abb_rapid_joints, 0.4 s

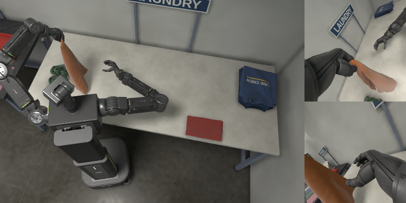R joints -1 74 -17 133 5 -8 141, 456 -166 1100, 24 95 -18, 97 -23 9, 49, tips 12 8 104, 18 70 105, 3 70 105, -10 71 102, -23 73 92. L joints 135 32 -103 80 134 -72 -8, 498 61 1340, -5 -1 -100, -52 86 1, 0, tips 11 -47 99, 18 -47 106, 3 -43 104, -11 -41 102, -24 -42 92. Torso joints 765. Base. Camera -549 -325 2467, 44 -9 -89, -15 -99 2
T_ROB_R: MoveAbsJ [-0.9,74.1,-16.9,133.2,4.8,-7.8,141.4], vmax, fine, tool0;
T_ROB_R: g_MoveTo 49.4;
T_ROB_R: Set_thumb [12.1,8.3,104.4];
T_ROB_R: Set_index [17.8,70.2,105.1];
T_ROB_R: Set_middle [2.9,70.4,105.2];
T_ROB_R: Set_ring [-10.5,70.9,102.2];
T_ROB_R: Set_little [-23.4,72.5,91.8];
T_ROB_L: MoveAbsJ [134.6,31.7,-102.8,80.3,133.6,-72.0,-8.2], vmax, fine, tool0;
T_ROB_L: g_MoveTo 0.0;
T_ROB_L: Set_thumb [10.9,-46.9,99.0];
T_ROB_L: Set_index [18.0,-47.1,105.5];
T_ROB_L: Set_middle [2.9,-43.4,103.9];
T_ROB_L: Set_ring [-10.9,-40.7,102.4];
T_ROB_L: Set_little [-23.6,-42.3,91.9];
Set_torso [764.6];
Set_base [0.0,0.0,0.0];

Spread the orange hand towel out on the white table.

T_ROB_R: MoveAbsJ [-0.8,69.5,-17.1,132.4,6.6,-8.0,143.2], vmax, fine, tool0;
T_ROB_R: g_MoveTo 49.6;
T_ROB_R: Set_thumb [12.1,8.1,104.4];
T_ROB_R: Set_index [17.8,69.8,105.1];
T_ROB_R: Set_middle [3.0,70.0,105.2];
T_ROB_R: Set_ring [-10.4,70.7,102.2];
T_ROB_R: Set_little [-22.7,72.1,91.8];
T_ROB_L: MoveAbsJ [128.9,29.8,-96.2,74.1,137.5,-78.7,-27.7], vmax, fine, tool0;
T_ROB_L: Set_thumb [15.7,-59.6,91.0];
T_ROB_L: Set_index [16.5,-30.6,98.1];
T_ROB_L: Set_middle [3.4,-39.4,101.6];
T_ROB_L: Set_ring [-10.9,-40.6,102.4];
Set_base [0.1,0.2,0.0];
